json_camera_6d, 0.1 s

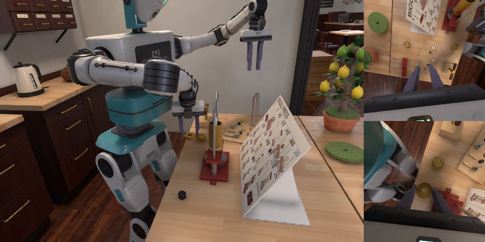R 36 58 1023, 7 78 62, 100 -4 -7, 53. L 336 -251 1064, 6 91 41, -99 10 -8, 30. Base. Camera 571, -6 -91 -41
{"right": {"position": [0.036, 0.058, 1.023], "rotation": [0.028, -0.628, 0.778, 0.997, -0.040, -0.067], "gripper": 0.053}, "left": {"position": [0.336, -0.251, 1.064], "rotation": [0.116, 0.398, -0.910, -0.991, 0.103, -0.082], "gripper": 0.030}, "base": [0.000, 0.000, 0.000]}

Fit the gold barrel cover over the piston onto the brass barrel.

{"right": {"position": [0.036, 0.020, 0.981], "rotation": [0.027, -0.627, 0.779, 0.997, -0.036, -0.064], "gripper": 0.041}, "left": {"position": [0.336, -0.251, 1.064], "rotation": [0.116, 0.398, -0.910, -0.991, 0.103, -0.082], "gripper": 0.030}, "base": [0.000, 0.000, 0.000]}
